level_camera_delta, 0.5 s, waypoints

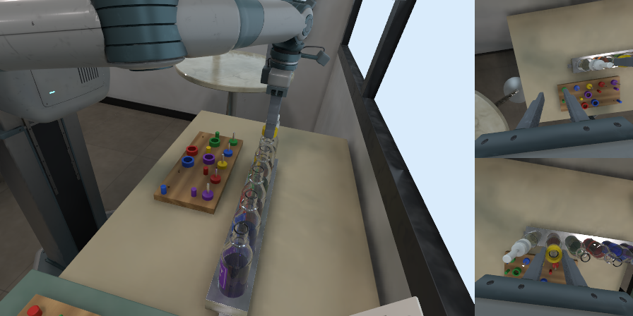R 121 337 611, 0 100 0, -24 0 -97, 40. L 130 251 865, -1 100 0, -24 0 -97, 50. Base. Camera 559, 6 59 81, 100 -9 0

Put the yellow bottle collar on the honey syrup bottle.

R500522500500500500460 L500500500 B500500500
